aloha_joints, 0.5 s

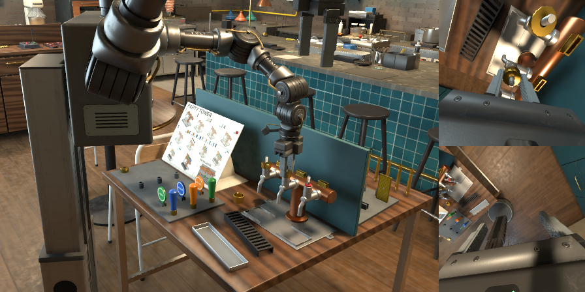R joints -21 147 45 103 -84 51 139, 435 -340 691, 0 0 -100, 0 -100 0, 110. L joints 88 16 -121 76 -58 5 104, 576 182 209, 0 -1 -100, 75 66 0, 35. Torso joints 936. Base. Camera 141 -1113 817, 14 92 -36, 99 -15 2
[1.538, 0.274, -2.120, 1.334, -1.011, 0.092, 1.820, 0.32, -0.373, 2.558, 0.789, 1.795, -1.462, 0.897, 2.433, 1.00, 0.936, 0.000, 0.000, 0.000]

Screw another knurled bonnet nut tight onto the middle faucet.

[1.586, 0.240, -2.234, 1.353, -0.924, 0.145, 0.654, 0.23, -0.372, 2.560, 0.788, 1.791, -1.465, 0.900, 2.429, 1.00, 0.935, 0.000, 0.000, 0.000]
